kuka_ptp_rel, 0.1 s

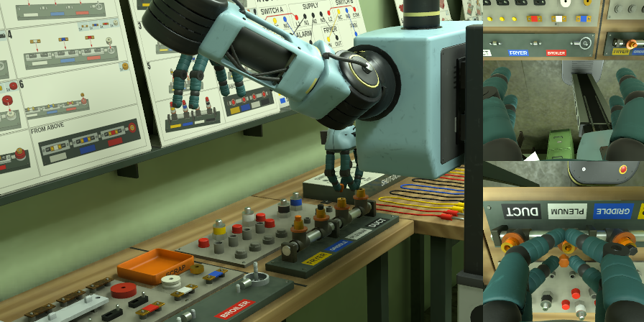R joints 93 70 -108 129 85 -80 -32, 345 -243 120, -9 -1 -100, -2 100 0, 0, tips 19 -5 131, 19 9 130, -19 13 131, -19 -12 131. L joints 142 56 -110 118 -54 98 -30, 359 202 389, 0 0 -100, 0 -100 0, 112, tips 19 66 131, 19 -66 131, -19 -66 131, -19 66 131. Torso joints 735. Base. Camera -544 1279 597, 60 -77 -23, -79 -60 -5

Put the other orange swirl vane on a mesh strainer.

R: PTP_REL {A1 -0.07, A2 -0.07, A3 -0.03, A4 0.07, A5 -0.10, A6 0.06, A7 0.16}
